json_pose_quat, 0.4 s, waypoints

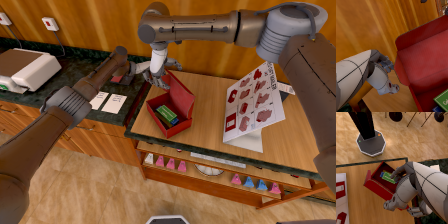R 657 -45 315, 31 -58 -75, -41 63 -66, 75, tips 11 6 134, 25 96 135, 7 96 135, -11 97 131. L 818 21 178, 3 -53 -85, -47 74 -48, 49, tips 13 -18 134, 25 -83 135, 6 -83 136, -11 -84 131. Base. Head -2 50. Camera 136 -3 721, 63 -2 -77, -4 -100 0
{"right": {"position": [0.657, -0.045, 0.315], "rotation": [0.073, -0.255, 0.901, -0.343], "gripper": 0.075, "thumb": [0.011, 0.006, 0.134], "index": [0.025, 0.096, 0.135], "middle": [0.007, 0.096, 0.135], "ring": [-0.011, 0.097, 0.131]}, "left": {"position": [0.818, 0.021, 0.178], "rotation": [0.051, 0.239, -0.931, 0.273], "gripper": 0.049, "thumb": [0.013, -0.018, 0.134], "index": [0.025, -0.083, 0.135], "middle": [0.006, -0.083, 0.136], "ring": [-0.011, -0.084, 0.131]}, "base": [0.000, 0.000, 0.000], "head": [-0.038, 0.878]}

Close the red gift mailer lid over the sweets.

{"right": {"position": [0.635, -0.097, 0.350], "rotation": [0.183, -0.386, 0.883, -0.194], "thumb": [0.011, 0.005, 0.134], "middle": [0.007, 0.097, 0.135]}, "left": {"position": [0.817, 0.020, 0.179], "middle": [0.006, -0.083, 0.135]}}
